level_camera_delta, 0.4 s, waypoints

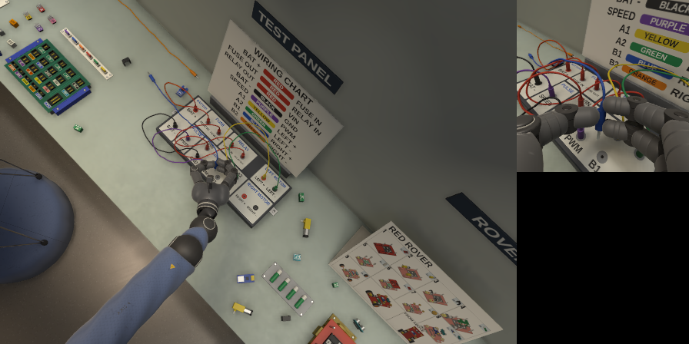R 41 1155 385, 13 45 88, 99 -6 -12, 3, tips 0 -16 158, 15 9 160, -15 10 160. Base. Camera 1277, 14 94 30, 99 -15 0

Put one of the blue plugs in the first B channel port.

R511543501503502501498t500505497i500497498m500496498 B500500500
